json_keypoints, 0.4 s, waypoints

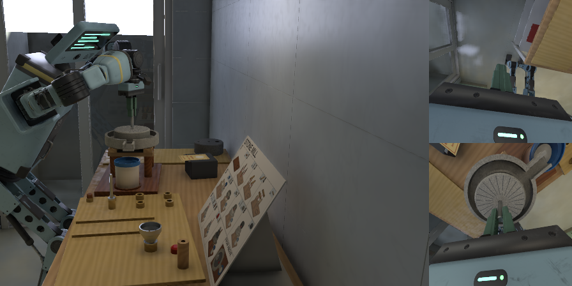R 442 -269 1058, -1 0 -100, -50 -87 1, 11. L 366 313 1081, 1 2 -100, -1 -100 -2, 0. Base. Camera 558 -1931 1358, 12 96 -24, 99 -12 3
{"right": {"points": [443.6, -269.4, 1177.6, 450.0, -256.0, 1057.5, 434.6, -283.0, 1057.7]}, "left": {"points": [365.2, 311.0, 1200.9, 366.1, 303.1, 1080.7, 366.4, 323.1, 1081.1]}, "base": [0.0, 0.0, 0.000]}

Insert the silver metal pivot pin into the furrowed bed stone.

{"right": {"points": [442.0, -268.0, 1168.3, 446.5, -259.7, 1048.2, 436.6, -277.1, 1048.3]}, "left": {"points": [365.1, 311.0, 1200.9, 366.0, 303.1, 1080.8, 366.3, 323.1, 1081.1]}}
